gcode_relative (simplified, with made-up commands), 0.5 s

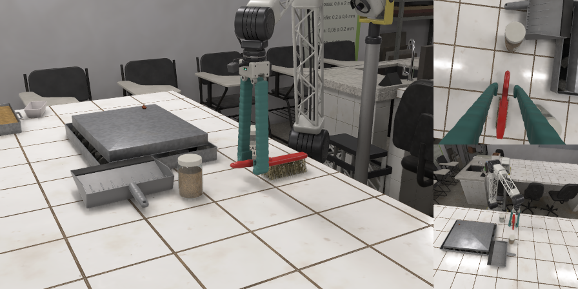R 557 408 64, 0 -1 -100, 5 -100 1, 64. Camera 1247 1643 609, -40 -86 -33, -91 42 -1

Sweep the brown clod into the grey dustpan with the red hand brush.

G91 G1 X0.0 Y0.2 Z-9.9 A0.0 B0.0 C0.0 S37.7
